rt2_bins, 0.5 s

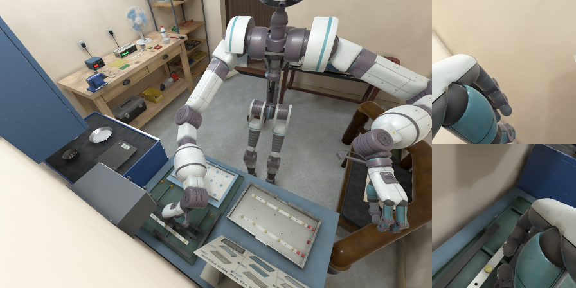R 851 -252 67, 24 1 -97, 9 -100 1, 5, tips 24 40 133, 27 77 135, 9 54 92. L 665 472 331, 50 20 -84, -79 -29 -54, 14, tips 22 -41 153, 30 -75 155, 6 -76 155. Base. Camera 1038 142 992, -59 -33 -74, -38 92 -10

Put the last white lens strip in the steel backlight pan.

0 131 81 107 125 115 75 245 128 128 128 128 128 128 128 128 128 128 128 128 128 128 128 224 128 128 128 128 128 128 128 128 128 128 128 128
